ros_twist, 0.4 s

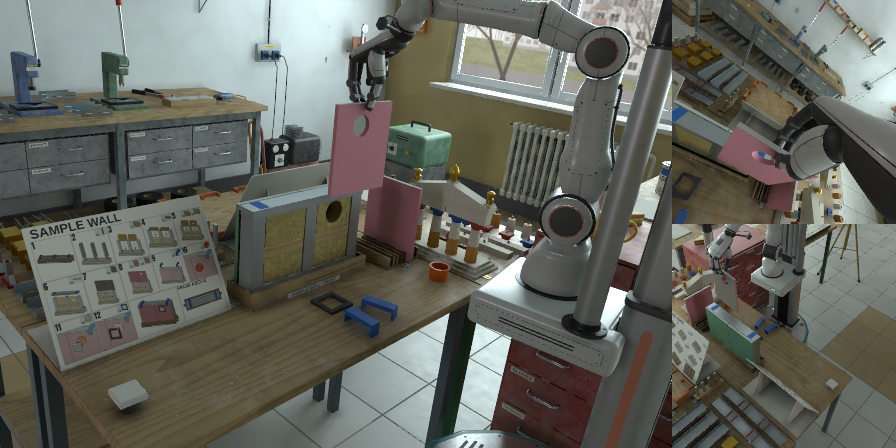R 607 72 514, -1 -1 -100, 99 -17 -1, 7, tips 21 52 176, 34 80 178, 9 80 178, -15 61 79, -31 60 72. Base. Camera -251 1315 759, 55 -75 -36, -78 -62 9

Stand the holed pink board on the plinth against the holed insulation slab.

twist: {linear: {x: 0.044, y: 0.027, z: -0.231}, angular: {x: 0.01, y: 0.00, z: 0.13}}
gripper: {position: 0.000}
thumb: {thumb_x: 0.000, thumb_y: 0.000, thumb_z: 0.000}
index: {index_x: 0.000, index_y: 0.000, index_z: 0.000}
middle: {middle_x: 0.000, middle_y: 0.000, middle_z: 0.000}
ring: {ring_x: 0.000, ring_y: 0.000, ring_z: 0.000}
little: {little_x: 0.000, little_y: 0.000, little_z: 0.000}
cmd_vel: {linear: {x: 0.000, y: 0.000}, angular: {z: 0.000}}
